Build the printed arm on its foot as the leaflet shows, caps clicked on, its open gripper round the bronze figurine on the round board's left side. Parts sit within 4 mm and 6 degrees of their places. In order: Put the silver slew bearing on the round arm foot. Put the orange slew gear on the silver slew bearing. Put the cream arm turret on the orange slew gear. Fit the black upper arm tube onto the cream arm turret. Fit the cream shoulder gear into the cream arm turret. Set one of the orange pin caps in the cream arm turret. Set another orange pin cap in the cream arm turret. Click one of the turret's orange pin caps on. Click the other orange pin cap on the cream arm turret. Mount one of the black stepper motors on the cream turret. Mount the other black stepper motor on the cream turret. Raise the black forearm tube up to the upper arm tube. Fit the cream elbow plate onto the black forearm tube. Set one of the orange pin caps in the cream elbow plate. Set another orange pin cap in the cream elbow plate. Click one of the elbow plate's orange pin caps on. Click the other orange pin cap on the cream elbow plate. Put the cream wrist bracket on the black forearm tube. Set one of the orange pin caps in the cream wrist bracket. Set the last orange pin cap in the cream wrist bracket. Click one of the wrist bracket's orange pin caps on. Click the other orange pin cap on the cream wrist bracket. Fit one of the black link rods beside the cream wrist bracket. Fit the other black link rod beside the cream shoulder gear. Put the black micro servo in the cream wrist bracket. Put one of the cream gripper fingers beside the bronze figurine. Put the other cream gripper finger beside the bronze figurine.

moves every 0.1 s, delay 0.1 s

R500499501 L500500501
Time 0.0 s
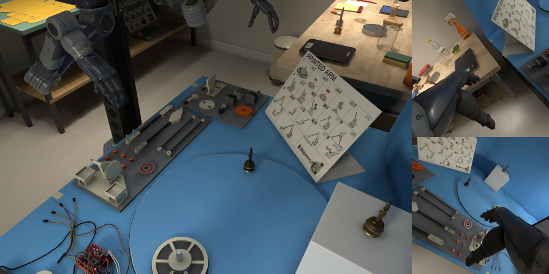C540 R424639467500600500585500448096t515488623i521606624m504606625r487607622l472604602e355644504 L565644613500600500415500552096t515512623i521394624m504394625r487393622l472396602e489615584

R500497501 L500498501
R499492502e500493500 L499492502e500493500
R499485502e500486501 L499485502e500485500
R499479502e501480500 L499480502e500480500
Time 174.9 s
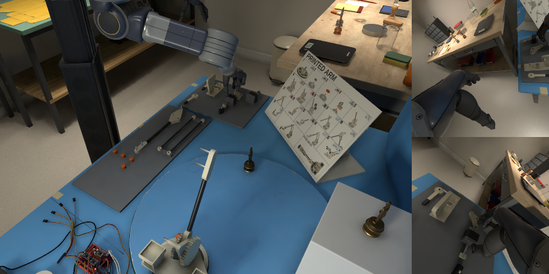C540 R527683543500600500561500580050t515515624i524580626m506580625r490540566l478539560e508594453 L486641631500600500400500493096t515512623i521394624m504394625r487393622l472396602e505578576

hold
hold
R500499499
hold
R499500499
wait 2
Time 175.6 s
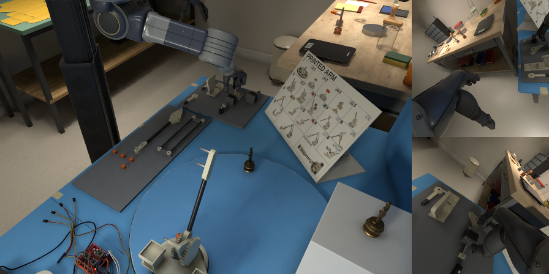C540 R527684543500600500561500580050t515515624i524580626m506580625r490540566l478539560e508594453 L486641631500600500400500493096t515512623i521394624m504394625r487393622l472396602e505578576

R499505499
R499511500
R499516500
R499517500499499500500
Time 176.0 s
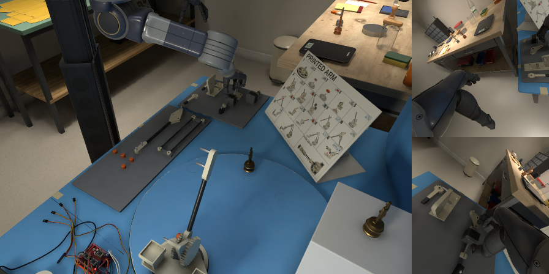C540 R527687543500600500561500580050t515515624i524580626m506580625r490540566l478539560e507598454 L486641631500600500400500493096t515512623i521394624m504394625r487393622l472396602e505578576

R499513499
R499508500
hold
hold
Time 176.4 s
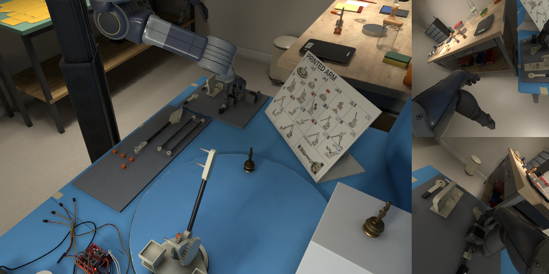C540 R527692543500600499560501580050t515514624i524580626m506580625r490540566l478539560e507601455 L486641631500600500400500493096t515512623i521394624m504394625r487393622l472396602e505578576

hold
Rt500505500i500496500m500496500
R499500499t500506500i500495500m500495500
Ri500495500
Rt500505500i500494500m500495500
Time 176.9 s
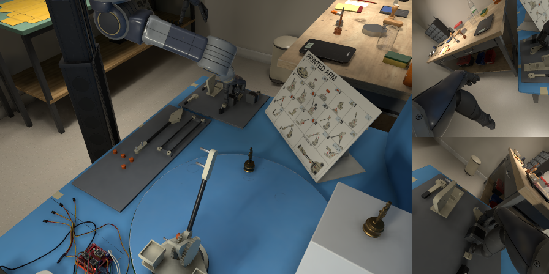C540 R527692543500600499560501580043t515517624i524576626m506576625r490540566l478539560e507601455 L486641631500600500400500493096t515512623i521394624m504394625r487393622l472396602e505578576

Rt500504500i500495500m500495500
Rt500504500i500494500
Rt500505500i500500499m500501500
Rt500505500i500501500
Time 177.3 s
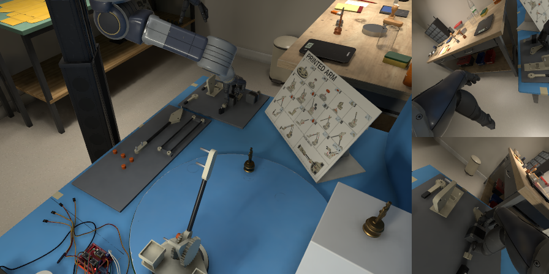C540 R527692543500600499560501580036t515521625i524572626m506572625r490540566l478539560e507601455 L486641631500600500400500493096t515512623i521394624m504394625r487393622l472396602e505578576

Rt500505499i500496499m500497499
Rt501514497i499489498m500491498r500500498l501501498
Rt502524493i498483496m499486496r500500497
Rt502527491i498482495m499486495l501501497
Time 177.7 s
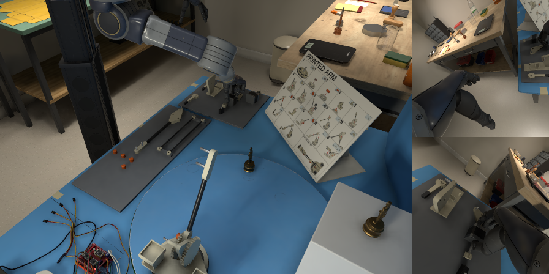C540 R527692543500600499560501580033t515523624i524571625m507571625r490540564l479539558e507601455 L486641631500600500400500493096t515512623i521394624m504394625r487393622l472396602e505578576

Rt502528491i498483496r500500497
Rm500487496r500500497l501500498e494513494
Rl500500498e487525488
Rr500500497l500500498e484530488
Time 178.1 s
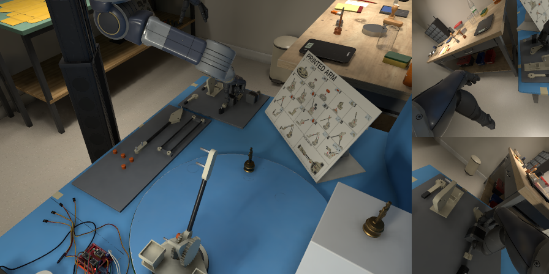C540 R527692543500600499560501580032t515524624i524571626m507571625r490540561l479540556e504606452 L486641631500600500400500493096t515512623i521394624m504394625r487393622l472396602e505578576

R499500500e482531490
Rr500501497l500501498e480531492
Re478531494
Re477531497
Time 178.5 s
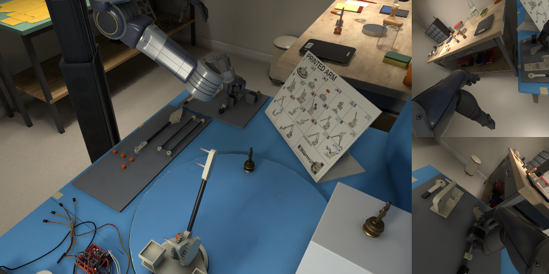C540 R527692543500600499560501580032t515524624i524570626m507571625r490541558l478541553e495620448 L486641631500600500400500493096t515512623i521394624m504394625r487393622l472396602e505578576

Rr500501498l500501498e476530499
Re475530502
Re474529505
Rt503527491r499501499e474527508
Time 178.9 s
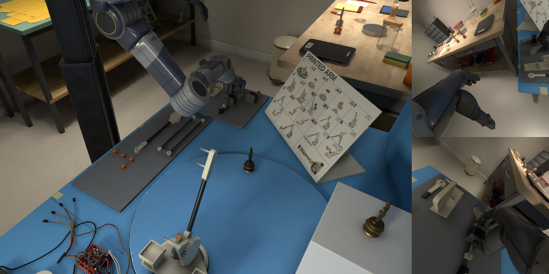C540 R527692543500600499560501580032t515524624i524570626m507571625r490542556l478542551e484633449 L486641631500600500400500493096t515512623i521394624m504394625r487393622l472396602e505578576

Re473525511
Re473524513
Re475521515
Re476519516
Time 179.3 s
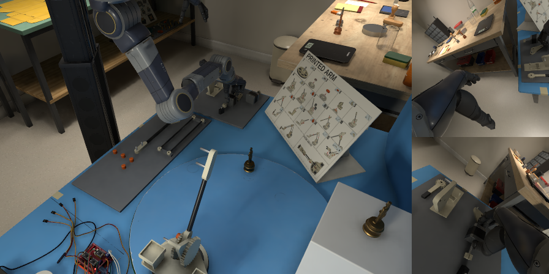C540 R527692543500600499560501580032t515523624i524570626m507571625r489542556l478542551e472644455 L486641631500600500400500493096t515512623i521394624m504394625r487393622l472396602e505578576

Re477517517
Re479514518
Re480511518
Re484508516
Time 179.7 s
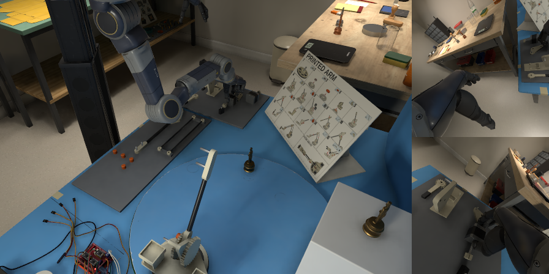C540 R527692543500600499560501580032t515523624i524570626m507571625r489542556l478542551e463650463 L486641631500600500400500493096t515512623i521394624m504394625r487393622l472396602e505578576

R499498499
R499495499
R500489499
R500482497501501499500
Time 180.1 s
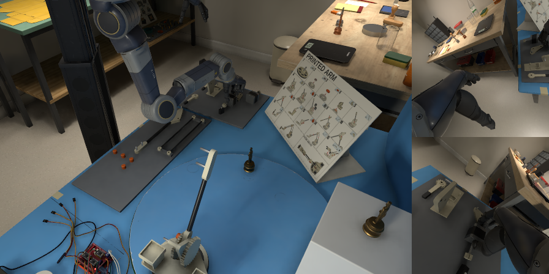C540 R527689543500600499560501580032t515523624i524570626m507571625r489542556l478542551e461651465 L486641631500600500400500493096t515512623i521394624m504394625r487393622l472396602e505578576

R498478491501502499500
R496477482500504500500t504528491
R495478471500506500500
R494480462500508500500
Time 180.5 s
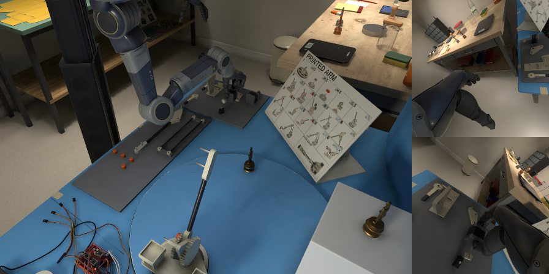C540 R526681536500600500565500576032t515523624i524570626m507571625r489542556l478542551e455652465 L486641631500600500400500493096t515512623i521394624m504394625r487393622l472396602e505578576

R493483455500509500500
R492485451500510501500
R491486449499510501500
R491486449499510500500
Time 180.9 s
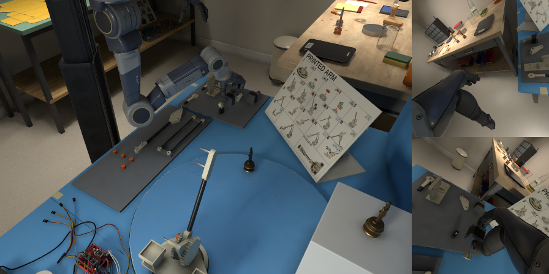C540 R523675515500600500575500566032t516523624i524570626m507571625r489542556l478542551e440655470 L486641631500600500400500493096t515512623i521394624m504394625r487393622l472396602e505578576

R492487449499510500500
R491487449500511501500
R489487449500511501500
R488487450499510500500
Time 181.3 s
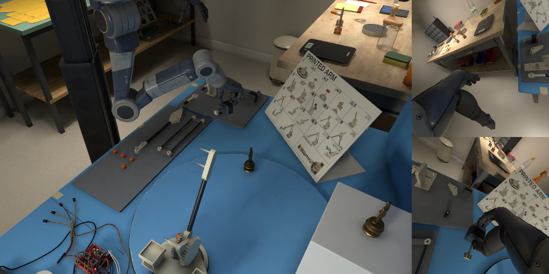C540 R519669492500600500585500552032t516523624i524570626m507570625r489542556l478542551e431655478 L486641631500600500400500493096t515512623i521394624m504394625r487393622l472396602e505578576

R485488451499511500500
R482488451500511500500
R480489451500511501500
R480490452499511501500
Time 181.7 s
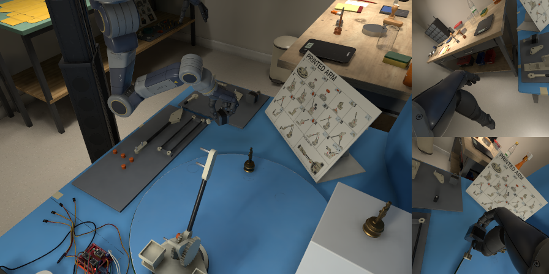C540 R511664471500600500593500537032t516523624i524570626m507570625r489542556l478542551e430655483 L486641631500600500400500493096t515512623i521394624m504394625r487393622l472396602e505578576

R479490452499511500500
R479489452500512500500
R479489452500512501500
R479489452500511501500
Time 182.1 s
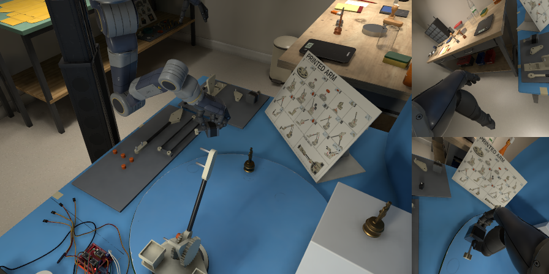C540 R502660449500600500598500520032t516523624i524570626m507570625r489542556l478542551e433655482 L486641631500600500400500493096t515512623i521394624m504394625r487393622l472396602e505578576

R478490452500511500500
R478490453500511500500
R479490453500512501500
R479489453499512501500e504498470
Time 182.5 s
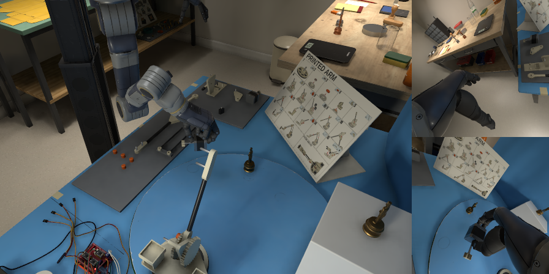C540 R493656428500600501600500503032t516523624i524570626m507570625r489542556l478542551e438655472 L486641631500600500400500493096t515512623i521394624m504394625r487393622l472396602e505578576

R479489453499511500500e501497468
R478490452500511500500
R479489453500512500500
R479489453500512500500
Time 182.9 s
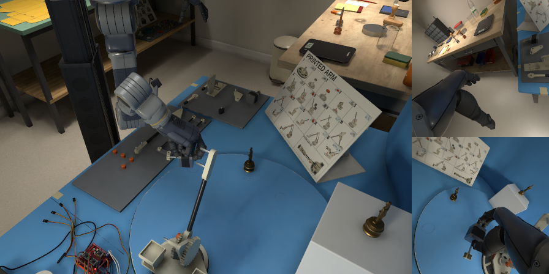C540 R483652407500600501599500485032t516523624i524570626m507570625r489542556l478542551e439653458 L486641631500600500400500493096t515512623i521394624m504394625r487393622l472396602e505578576

R480489453499511500500
R481489453499511501500
R484489452499511501500
R488490451499511500500
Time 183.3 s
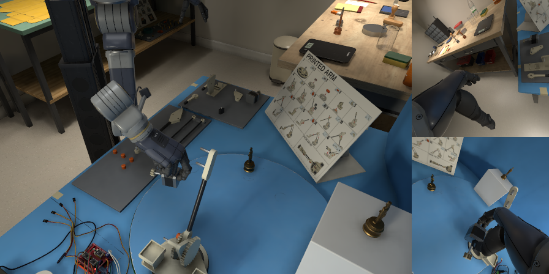C540 R475648386499600501595501468032t516523624i524570626m507570625r489542556l478542551e439648444 L486641631500600500400500493096t515512623i521394624m504394625r487393622l472396602e505578576

R494490451499510500500
R501491452500509500500
R511492454499508500500
R519493456499507500500e506479474
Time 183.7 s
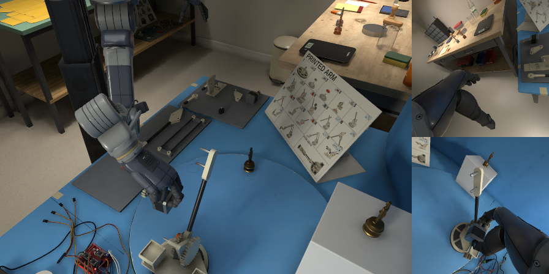C540 R476644364499600502589501455032t516523624i524570626m507570625r489542556l478542551e440640430 L486641630500600500400500493096t515512623i521394624m504394625r487393622l472396602e505578576

R525496459499505500500
R528499460499504500500
R529503462499504500500
R526508465498504500500
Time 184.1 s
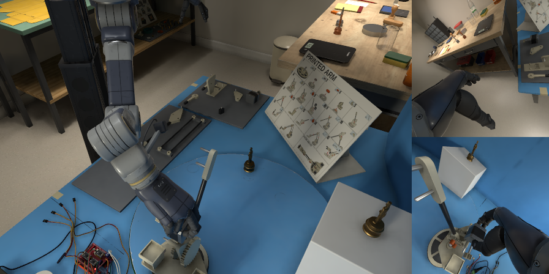C540 R487645345499600502586502449032t516523624i524570626m507570625r489542556l478542551e445629419 L486641630500600500400500493096t515512623i521394624m504394625r487393622l472396602e505578576

R520516472498504500500
R513520479
R507512490499501499500
R502502498
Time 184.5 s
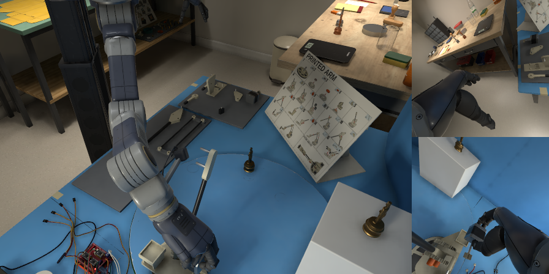C540 R494652335499600502584502446032t516523624i524570626m507570625r489542556l478542551e449623416 L486641630500600500400500493096t515512623i521394624m504394625r487393622l472396602e505578576

hold
R499499502499500500500
R500502501
R501515499
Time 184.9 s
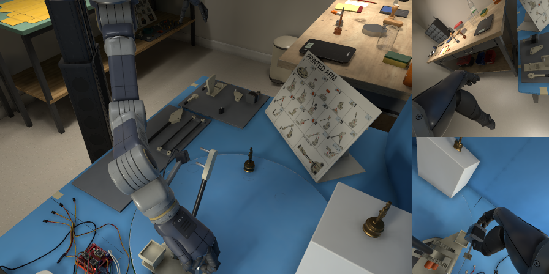C540 R494653335499600501584501445032t516523624i524570626m507570625r489542556l478542551e449624416 L486641631500600500400500493096t515512623i521394624m504394625r487393622l472396602e505578576

R501527498500501500500
R500528499
R499521501
R499512502
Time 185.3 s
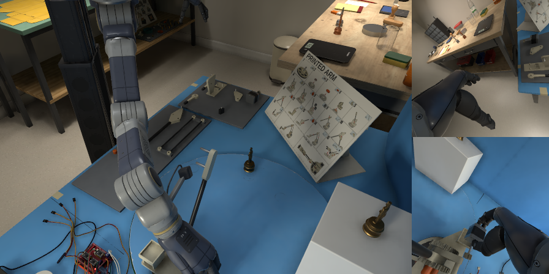C540 R494665334499600501583501445032t516523624i524570626m507570625r489542556l478542551e449626418 L486641630500600500400500493096t515512623i521394624m504394625r487393622l472396602e505578576

R499505501
R499501501
R499499501
Rt502528491m499487495
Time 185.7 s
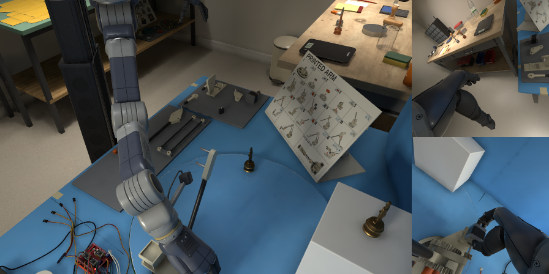C540 R494667334499600501583501445032t516523624i524570626m507570625r489542556l478542551e449627418 L486641630500600500400500493096t515512623i521394624m504394625r487393622l472396602e505578576

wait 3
R499497502
hold
R498498502
R498498502
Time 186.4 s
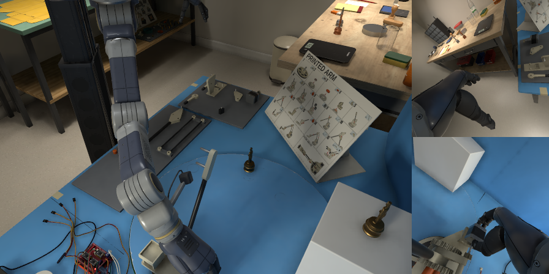C540 R494666334499600501583501445032t515523624i524570626m506570625r489542556l478542551e449627419 L486641630500600500400500493096t515512623i521394624m504394625r487393622l472396602e505578576

hold
hold
R499499502499500498500
R497500502497500494500
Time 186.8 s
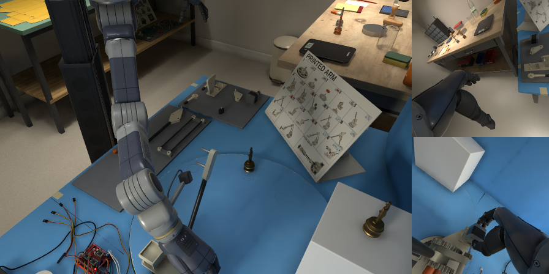C540 R494667335500600500583500445032t515523624i524570626m506570625r489542556l478542551e449628419 L486641630500600500400500493096t515512623i521394624m504394625r487393622l472396602e505578576

R496502503497500493500
R496504503497500493500
R496504502
R496502502
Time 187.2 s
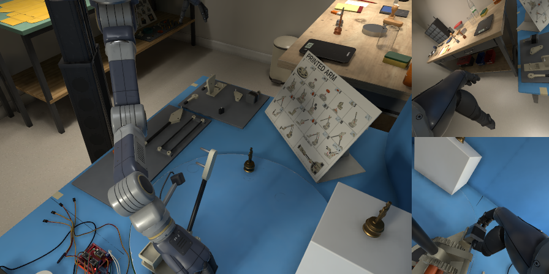C540 R493669335509599496583490445032t515523624i524570626m506570625r489542556l478542551e447632423 L486641630500600500400500493096t515512623i521394624m504394625r487393622l472396602e505578576

R498500502
R499499501501500502500
R500499501503500504500
R501499500503500505500
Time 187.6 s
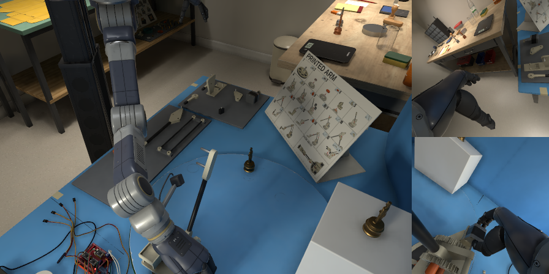C540 R493669335507600498583494445032t515523624i524570626m506570625r489542556l478542551e447631422 L486641630500600500400500493096t515512623i521394624m504394625r487393622l472396602e505578576

R501499500503500504500
R500499500502500504500
R500499500
R500500501501499501500
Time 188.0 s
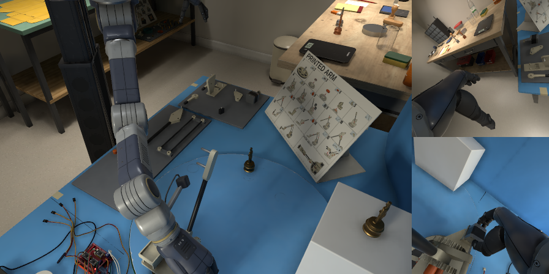C540 R494670335501600501583500444032t515523624i524570626m506570625r489542556l478542551e449628420 L486641630500600500400500493096t515512623i521394624m504394625r487393622l472396602e505578576

hold
R500500502500500500500
R499500502
R499500501
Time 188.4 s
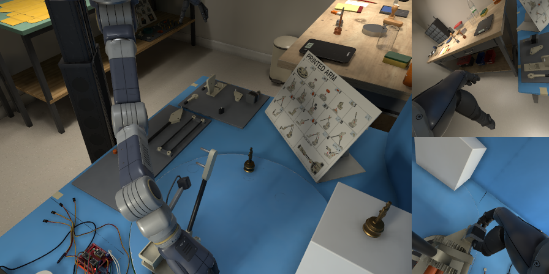C540 R494671335501600502583501445032t515523624i524570626m506570625r489542556l478542551e449628419 L486641630500600500400500493096t515512623i521394624m504394625r487393622l472396602e505578576

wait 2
Rt502526492i498484496
R498499501t501513497i499492498m500494498
Rt500499500i500501500m500500501
Rt500498500i500502500m500502500
Rt500497500i500503500m500503500
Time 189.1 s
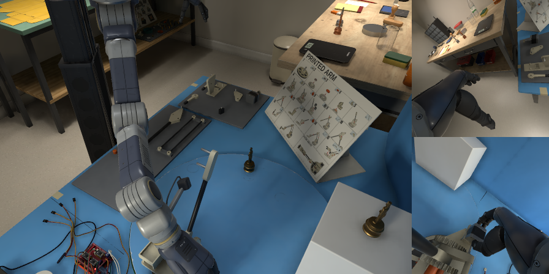C540 R494671335501600502583500445036t515522624i524573626m506572626r489542556l478542551e449628419 L486641630500600500400500493096t515512623i521394624m504394625r487393622l472396602e505578576

Rt500497500i500503500m500503499
Rt500494500i500505500m500505500r500499502l500499502
Rm500505499r500499504l501498503
Rt500497500m500504500r501497505l501498506
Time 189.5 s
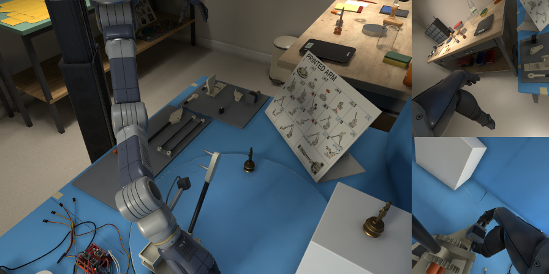C540 R494671335501600502583501445046t515517624i524578626m506578625r490541558l478541553e449628419 L486641631500600500400500493096t515512623i521394624m504394625r487393622l472396602e505578576

Ri500500499m499500500r500499506
Rm500498500r500500504
R500497501i500499500m500498500r500501503l500500502
R499494501r500500502l500500502
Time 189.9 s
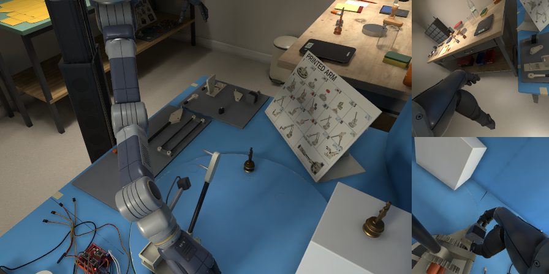C540 R494671335501600502583501445047t515516624i524578625m506578625r490541564l479539558e449628419 L486641630500600500400500493096t515512623i521394624m504394625r487393622l472396602e505578576

R499488501r500500502
R498480501
R498476501499500499500r500500501
R498477501
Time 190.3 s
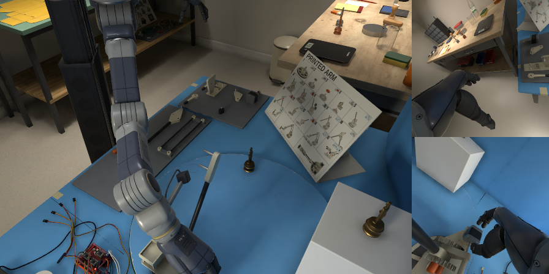C540 R494663335501600501583499445047t515516624i524577626m506577625r490540566l478539559e449627419 L486641631500600500400500493096t515512623i521394624m504394625r487393622l472396602e505578576

R499485501500500500500
hold
R500499501
hold
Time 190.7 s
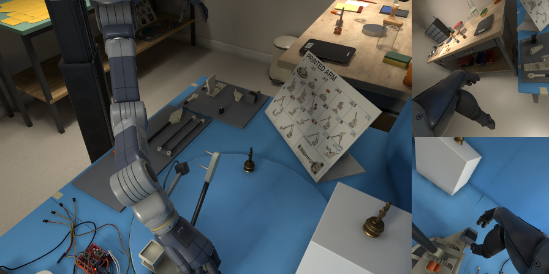C540 R494660335501600501583500445047t515516624i524577626m506577625r490540566l478539559e449626418 L486641631500600500400500493096t515512623i521394624m504394625r487393622l472396602e505578576

Ri500501500m500501500
R496496503t500497500i500504500m500504500
R493492506
R488489513t500497500
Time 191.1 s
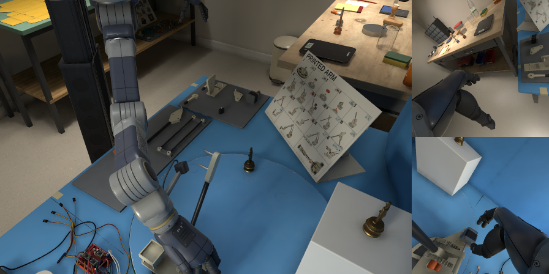C540 R492658337501600501583500445052t515513624i524581626m506581625r490540566l478539559e448627419 L486641630500600500400500493096t515512623i521394624m504394625r487393622l472396602e505578576

R482486520
R477484529501500500500e486518515
R474484537
R474487543502500499500
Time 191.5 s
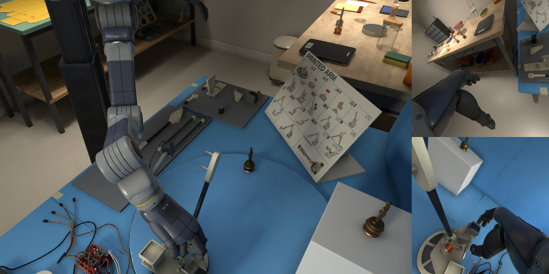C540 R484652348501600501583500445054t515513624i524581626m506581625r490540566l478539559e443635426 L486641631500600500400500493096t515512623i521394624m504394625r487393622l472396602e505578576

R476491547502501499500
R481496549502501499500
R487500550
R495503551503500499500
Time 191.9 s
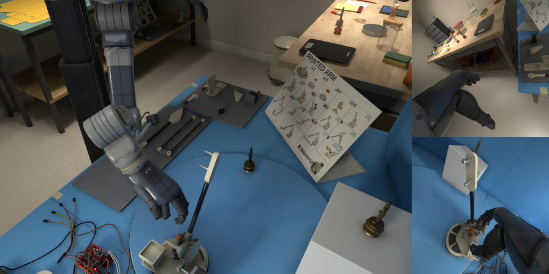C540 R476651372503600503582499443054t515513624i524581626m506581625r490540566l478539559e440646439 L486641631500600500400500493096t515512623i521394624m504394625r487393622l472396602e505578576

R503504551503501499500
R508504552503501499500
R511504552503501498500
R513505551503501498500
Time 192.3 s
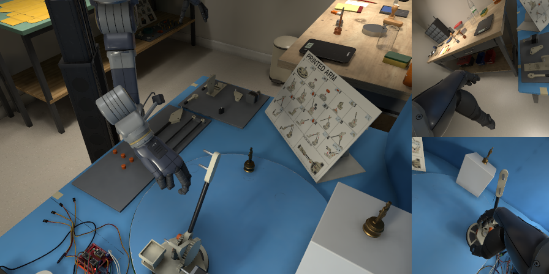C540 R479652392505600506581499442054t515513624i524581626m506581625r490540566l478539559e440653456 L486641631500600500400500493096t515512623i521394624m504394625r487393622l472396602e505578576

R514505551
R516506550502500499500
R518507549503501498500
R520507548503501498500
